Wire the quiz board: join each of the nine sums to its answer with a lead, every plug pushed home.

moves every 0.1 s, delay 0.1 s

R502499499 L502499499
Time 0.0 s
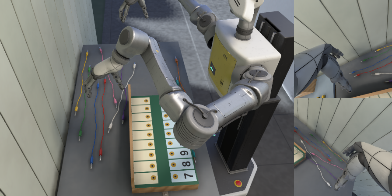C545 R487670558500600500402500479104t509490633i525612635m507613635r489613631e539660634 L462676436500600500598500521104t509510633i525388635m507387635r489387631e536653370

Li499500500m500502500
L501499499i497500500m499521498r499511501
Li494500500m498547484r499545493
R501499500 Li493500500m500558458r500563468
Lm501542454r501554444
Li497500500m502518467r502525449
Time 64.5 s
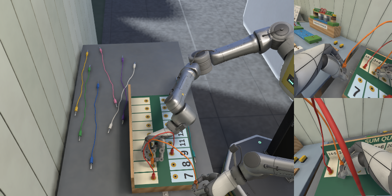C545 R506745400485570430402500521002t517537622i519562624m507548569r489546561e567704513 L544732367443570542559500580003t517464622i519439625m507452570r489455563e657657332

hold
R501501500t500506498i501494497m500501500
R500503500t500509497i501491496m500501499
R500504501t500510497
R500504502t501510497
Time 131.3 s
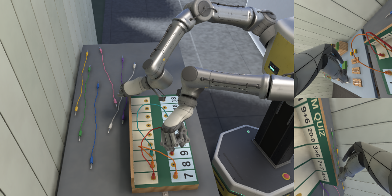C545 R477726481470572562408495461011t517532622i518571624m506547580r489543571e557643521 L525695378522581446586509549011t516469622i518430624m507453580r489457571e616634388

R500499501e498508498 L495500480491509494500
R501499500501500500500 L497499485494507495500
L499499489496505497500
L500499493497503498500
L500499498
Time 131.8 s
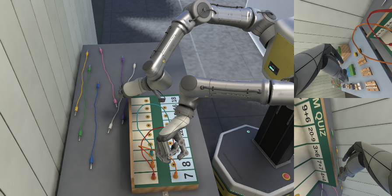C545 R477727481470571564408496461011t517532622i518571624m506547580r489543571e557644521 L523695368522571433593505536011t516469622i518430624m507453580r489457571e616635387

hold
hold
hold
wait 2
R501499502 L501499502
hold
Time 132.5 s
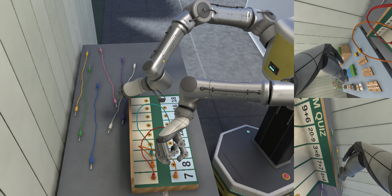C545 R477727481469571564408496461011t517532622i518571624m506547580r489543571e557644521 L522695368522571433593505536011t516469622i518430624m507453580r489457571e616635387

hold
hold
hold
B504500497
B511501490
R499500501 B519501483
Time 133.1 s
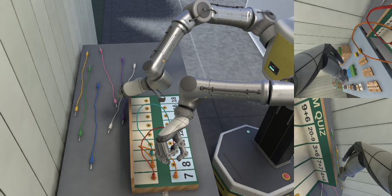C545 R476726483470571564408495461011t517532622i518571624m506547580r489543571e555644522 L521695369521571433594505535011t516469622i518430624m507453580r489457571e612635387

R498502501500500500500 B526501476
B533501470
B539501465
R501498501 B542501462
B544501460
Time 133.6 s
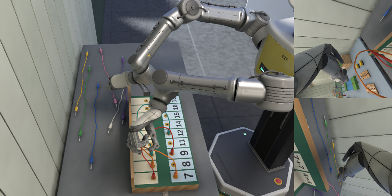C545 R459726499477571567404495472011t517532622i518571624m506547580r489543571e541644530 L491695381514571431597505525011t516469622i518430624m507453580r489457571e582635390

B544501460
B543501461
B540501464
B536501467
B531501472
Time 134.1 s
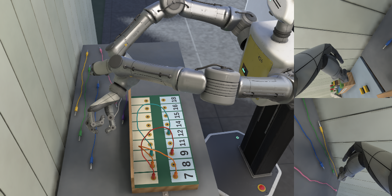C545 R439727524487571570401495486011t517532622i518571624m506547580r489543571e526643543 L453695403504571429599504510011t516469622i518430624m507453580r489457571e546635398

B524501478
L503498500 B516501485
B507500493
hold
hold
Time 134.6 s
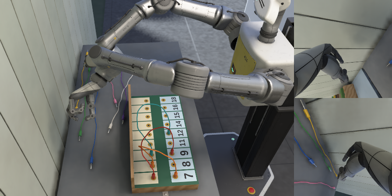C545 R432727536491571570400496492011t517532622i518571624m506547580r489543571e521643548 L439696413500571429600504504011t516469622i518430624m507453580r489457571e535635402

hold
hold
hold
hold
hold
